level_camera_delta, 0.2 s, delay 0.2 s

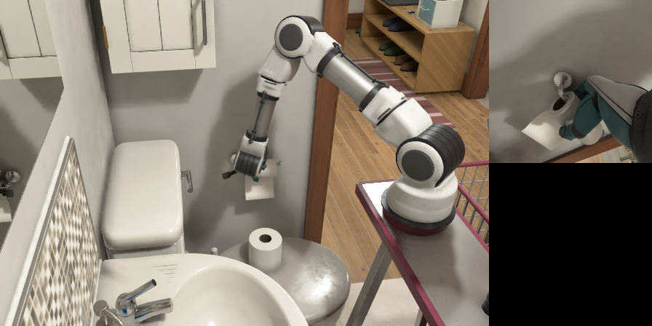R 33 911 1330, 25 90 37, -15 -34 93, 53, tips 15 13 124, 20 80 126, 4 82 125, -13 82 122. Camera 1634, 0 55 83, 100 0 0

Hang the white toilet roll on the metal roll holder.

R500500500500500500516t500489500i500511500m500510500r500510500
